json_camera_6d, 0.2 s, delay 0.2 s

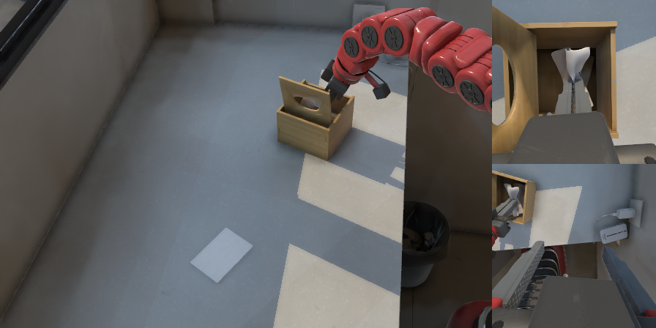R 249 -437 1159, 7 67 74, 39 -70 59, 80. L 172 -123 1247, -24 47 85, 48 -70 52, 2. Camera 929, -7 -67 -74
{"right": {"position": [0.249, -0.437, 1.159], "rotation": [-0.917, -0.246, 0.313, 0.391, -0.703, 0.594], "gripper": 0.080}, "left": {"position": [0.172, -0.123, 1.247], "rotation": [-0.842, -0.536, 0.055, 0.482, -0.704, 0.521], "gripper": 0.002}}

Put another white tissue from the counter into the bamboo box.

{"right": {"position": [0.250, -0.437, 1.159], "rotation": [-0.917, -0.246, 0.314, 0.391, -0.703, 0.594], "gripper": 0.080}, "left": {"position": [0.174, -0.105, 1.267], "rotation": [-0.840, -0.540, 0.052, 0.483, -0.700, 0.526], "gripper": 0.029}}
